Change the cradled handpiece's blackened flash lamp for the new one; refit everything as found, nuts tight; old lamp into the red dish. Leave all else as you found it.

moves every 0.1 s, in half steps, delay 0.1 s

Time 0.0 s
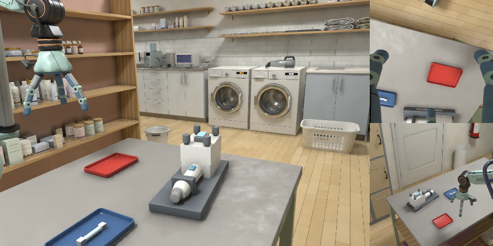C515 R411536444499600500571500570142t500418647i571541647m429541647e329446456

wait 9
Rt500501500i499500500m501500500
R505500498t500512500i490494500m510494500
R510500498
R509500500t500510499i491495499m509495499
Rt500507499i491495499m509495499
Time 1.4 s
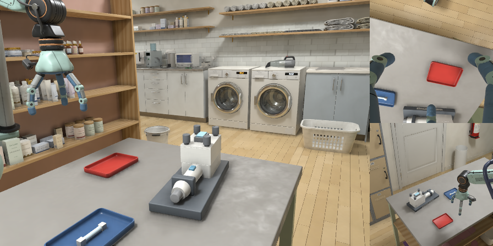C515 R412536444499600500571500570128t500428647i563536647m437536647e330447456

Rt500506500i490495500m510495500
Rt500506500i490494500m510494500
Rt500506500i489494500m511494500
Rt500507500i490494500m510494500
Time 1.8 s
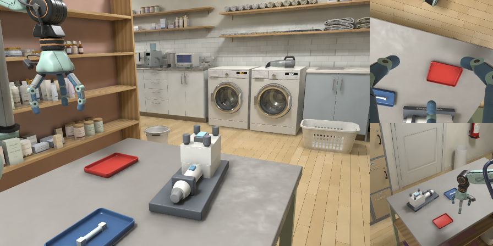C515 R412536444499600500571500570104t500437647i550529647m450529647e331447456

Rt500508500i490494500m510494500
Rt500508500i490494500m510494500
R500498500t500509500i490494500m510494500
R500488500t500509500i490494500m510494500e499488502
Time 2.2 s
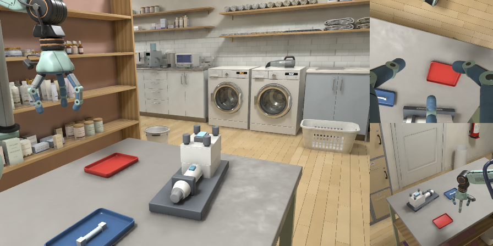C515 R412536444499600500571500570079t500446646i538522647m462522647e330447456

R500472500t500510500i490494500m510494500e499470502
R501456498t500512500i490494500m510494500e499458502
R501448498t500512500i490494500m510494500e496456503
R500448500t500512500i495497500m505497500e496458503
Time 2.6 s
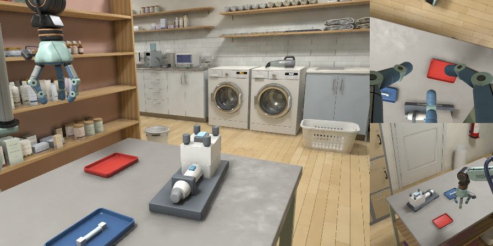C515 R412529444499600500571500570052t500460647i527515647m473515647e330441457

R500456500t500512500i495497500m505497500e499460502
R501460498t500506500i499499500m501499500e500460500
R501462498t500508497i486492494m514492494e500458500
R500462500t500502500i499499500m501499500e502456501
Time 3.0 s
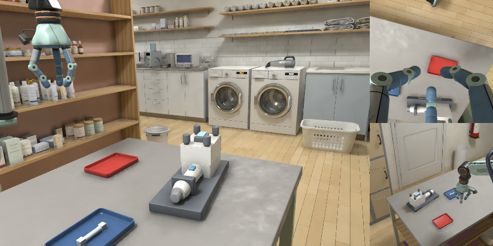C515 R412520444500600500571500570036t500472647i522513647m478513647e330432457

R500470500t500509498i490494496m510494496e504456500
R499488502t500499502i505503503m495503503e504472500
Rt500500501
Rt500498501m494504502
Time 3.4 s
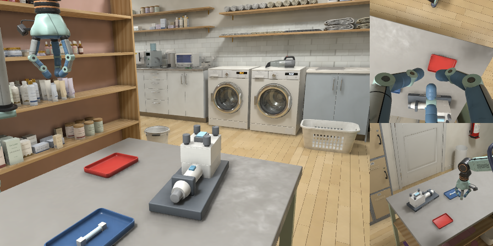C515 R412514444499600500571501570024t500477646i516509645m484509645e331424457

hold
hold
Ri501501500
B500501500
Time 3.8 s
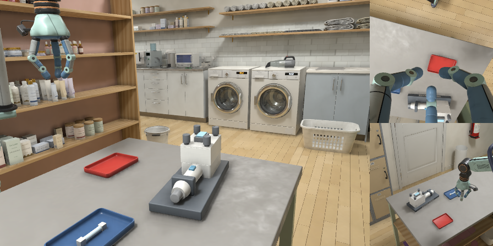C515 R412514444499600500571500570031t500476646i520511647m480512646e331424457

B499503499
B498505499
B497507498
B495510498
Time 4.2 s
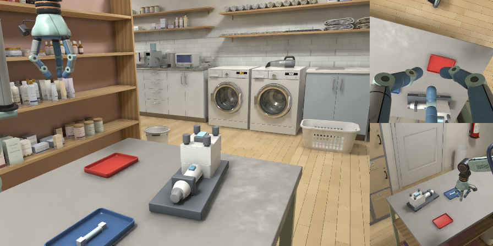C515 R413514445499600500571500570032t500476646i521512647m480512646e331424458

B494512497
B494514497
B493516496
B492518495
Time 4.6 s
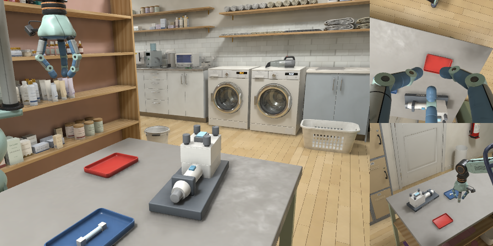C515 R415514450499600500572500569032t500476646i521512647m480512646e333424463

B491521495
B491523495
B490524494
B489526493
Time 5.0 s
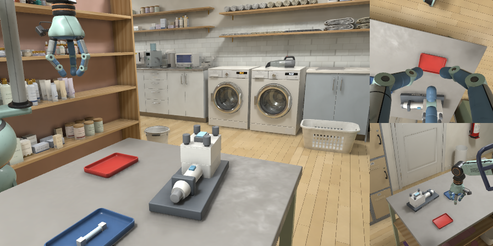C515 R419514458499600500573500568032t500476646i521512647m480512646e337424471

B488527493
B488529493
B487531493
B486533492
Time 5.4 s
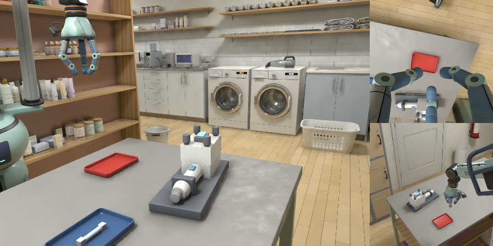C515 R423514467499600500575500567032t500476646i521512647m480512646e342424483

B486533492
B485534492
B484536491
B484537491
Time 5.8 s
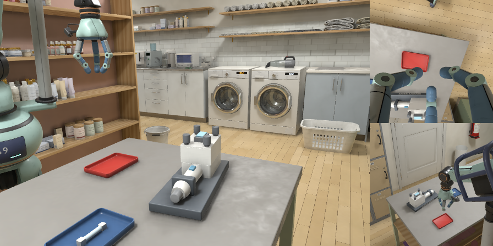C515 R430514479499600500576500565032t500476646i521512647m480512646e348424497

B484538491
B484539491
B484539490
B483539490
